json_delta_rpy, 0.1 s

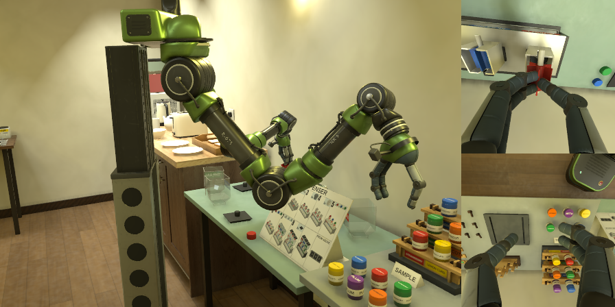R 563 -470 1160, 0 1 -100, -45 89 1, 65, tips 0 -41 145, 12 40 146, -12 40 146. L 518 648 981, 17 6 -98, -35 94 0, 0, tips 0 7 145, 12 -7 146, -12 -7 146. Base. Camera 124 -1396 1494, 5 97 -22, 100 -6 -4

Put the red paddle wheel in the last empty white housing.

{"left": {"position": {"x": -1.2, "y": -1.0, "z": -5.0}, "rotation": {"roll": -0.5, "pitch": 0.1, "yaw": 0.5}}}
